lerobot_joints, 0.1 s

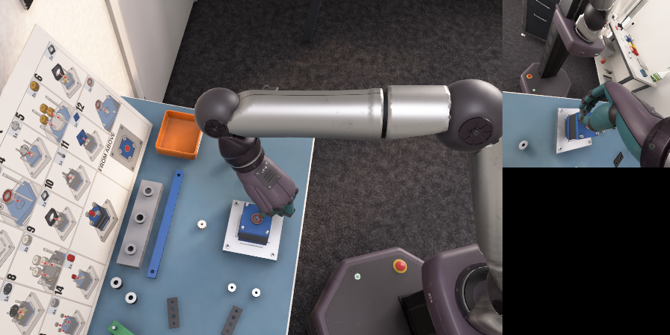R joints 61 47 45 66 -12 110 -146, 428 -262 123, 0 1 -100, -61 79 1, 7, tips 15 36 125, 24 57 126, 7 58 125, -10 43 56, -22 42 51. Torso joints 610. Base. Camera 584 14 925, -15 -40 -91, -97 24 6
{"j1.pos": 60.9, "j2.pos": 47.4, "j3.pos": 44.5, "j4.pos": 65.9, "j5.pos": -11.6, "j6.pos": 109.7, "j7.pos": -146.5, "grip.pos": 7, "thumb_x.pos": 15.4, "thumb_y.pos": 36.0, "thumb_z.pos": 124.8, "index_x.pos": 24.3, "index_y.pos": 57.4, "index_z.pos": 125.6, "middle_x.pos": 6.7, "middle_y.pos": 58.5, "middle_z.pos": 124.9, "ring_x.pos": -10.3, "ring_y.pos": 42.7, "ring_z.pos": 56.1, "little_x.pos": -21.8, "little_y.pos": 41.8, "little_z.pos": 50.7, "t1.pos": 609.9, "forward.pos": 0.0, "left.pos": 0.0, "turn_left.pos": 0.0}

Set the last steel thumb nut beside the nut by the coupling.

{"j1.pos": 68.1, "j2.pos": 44.3, "j3.pos": 41.1, "j4.pos": 68.6, "j5.pos": 1.1, "j6.pos": 100.2, "j7.pos": -128.7, "grip.pos": 0, "thumb_x.pos": 16.3, "thumb_y.pos": 44.9, "thumb_z.pos": 122.3, "index_x.pos": 23.3, "index_y.pos": 53.4, "index_z.pos": 124.3, "middle_x.pos": 6.5, "middle_y.pos": 55.6, "middle_z.pos": 124.2, "ring_x.pos": -10.7, "ring_y.pos": 42.2, "ring_z.pos": 55.8, "little_x.pos": -21.4, "little_y.pos": 41.8, "little_z.pos": 50.6, "t1.pos": 609.9, "forward.pos": -0.1, "left.pos": 0.1, "turn_left.pos": 0.0}
